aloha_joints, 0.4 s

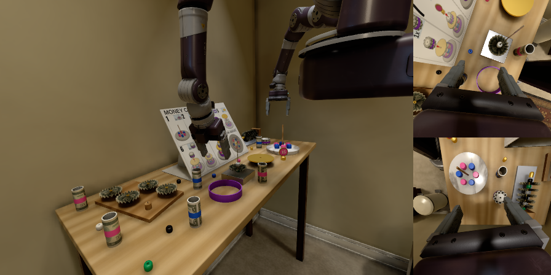R joints 43 54 11 78 12 49 29, 405 -463 987, -3 24 -97, 99 16 1, 94. L joints 4 35 47 91 83 26 15, 395 115 917, 8 -43 -90, -98 -18 0, 76. Torso joints 842. Base. Camera 26 567 1097, 65 -73 -21, -76 -65 -7
[0.073, 0.604, 0.829, 1.596, 1.447, 0.456, 0.262, 0.80, 0.749, 0.935, 0.188, 1.359, 0.203, 0.859, 0.511, 1.00, 0.842, 0.000, 0.000, 0.000]

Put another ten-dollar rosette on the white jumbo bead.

[0.216, 0.593, 0.892, 1.545, 1.594, 0.435, 0.261, 0.80, 0.750, 0.934, 0.188, 1.360, 0.202, 0.858, 0.511, 1.00, 0.842, 0.000, 0.000, 0.000]
